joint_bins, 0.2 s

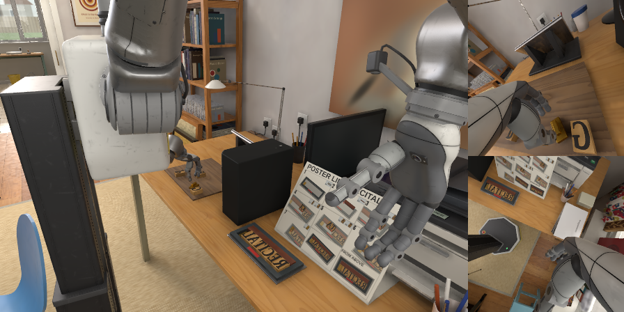R joints -4 145 -36 111 -39 63 163, 279 -502 527, -79 1 -61, 61 0 -79, 104, tips 9 -10 133, 25 112 135, 7 113 135, -11 113 131. L joints -30 52 -19 105 -9 -46 88, 328 557 71, 3 2 -100, -77 -63 -3, 38, tips 14 -24 135, 25 -77 135, 7 -78 135, -11 -43 71. Torso joints 896. Base. Camera 30 -735 750, 34 85 -40, 93 -37 0

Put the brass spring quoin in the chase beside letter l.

128 128 128 128 128 128 128 255 128 128 128 128 128 128 128 128 128 128 128 128 130 126 128 122 127 132 127 92 128 128 128 128 128 128 128 128 128 128 128 128 128 128 128 128
